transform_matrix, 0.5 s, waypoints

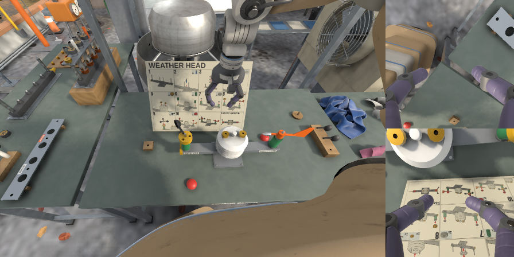R 406 -262 218, 1 1 -100, 45 90 1, 41, tips 0 -29 146, 0 28 146. L 322 408 253, 0 0 -100, 94 34 0, 56, tips 0 37 146, 0 -36 146. Base. Camera 85 -27 598, 55 -22 -81, -37 -93 0
right matrix: -0.895 0.446 0.010 0.406 0.446 0.895 0.012 -0.262 -0.004 0.015 -1.000 0.218; gripper: 0.041; thumb: 0.000 -0.029 0.146; index: 0.000 0.028 0.146
left matrix: -0.345 0.939 0.001 0.322 0.939 0.345 -0.002 0.408 -0.002 0.000 -1.000 0.253; gripper: 0.056; thumb: 0.000 0.037 0.146; index: 0.000 -0.036 0.146
base: 0.000 0.000 0.000

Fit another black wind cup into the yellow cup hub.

right matrix: -0.714 0.700 -0.006 0.393 0.700 0.714 -0.002 -0.330 0.003 -0.006 -1.000 0.224; index: 0.000 0.029 0.147
left matrix: -0.345 0.939 0.002 0.322 0.939 0.345 -0.001 0.408 -0.002 0.001 -1.000 0.253; gripper: 0.057
